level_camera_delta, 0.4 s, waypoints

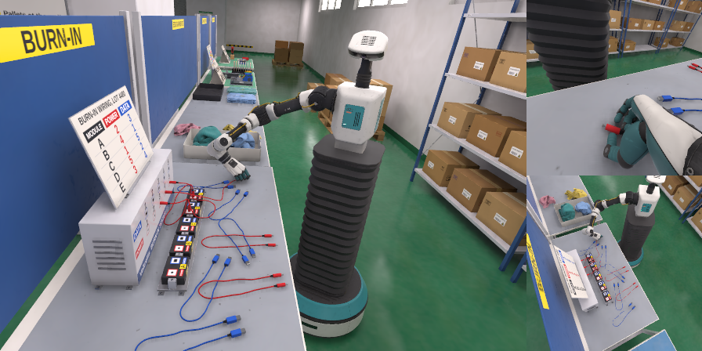R -44 767 1504, 33 87 36, 74 0 -68, 10, tips 17 29 107, 18 65 108, 7 43 74, -10 41 66, -21 39 60. Base. Camera 1619, 3 44 90, 100 -8 0

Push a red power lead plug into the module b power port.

R501510500500500500493t500505500i500495500m500500499r500500500l500500500 B500500500
